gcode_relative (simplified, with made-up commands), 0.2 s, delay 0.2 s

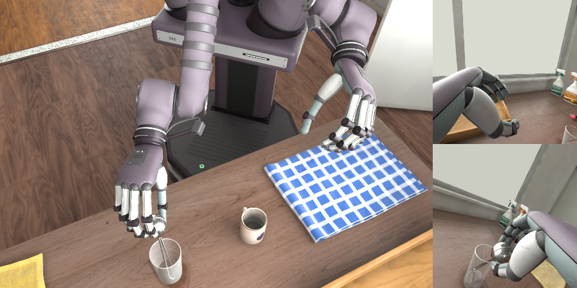R 783 79 143, 50 27 -82, 85 1 53, 38, tips 15 13 140, 21 65 141, 4 67 141, -12 60 136, -27 62 121. L 586 323 284, 71 -31 -63, -64 -66 -39, 50, tips 15 -9 139, 21 -74 141, 4 -75 141, -12 -76 136, -27 -78 121. Camera 1062 298 807, -59 -21 -78, -33 94 0

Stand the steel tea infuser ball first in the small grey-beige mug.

T1 G91 G1 X-1.1 Y-1.2 Z8.2 A0.0 B0.0 C0.0 S23.3
T2 G91 G1 X2.9 Y-2.0 Z-0.2 A0.6 B0.0 C-0.8 S35.2
T2 M100 (thumb) 0.0 -4.6 0.0
T2 M100 (index) 0.0 3.1 0.0
T2 M100 (middle) 0.0 2.5 0.0
T2 M100 (ring) 0.0 2.4 0.0
T2 M100 (little) 0.0 2.4 0.0
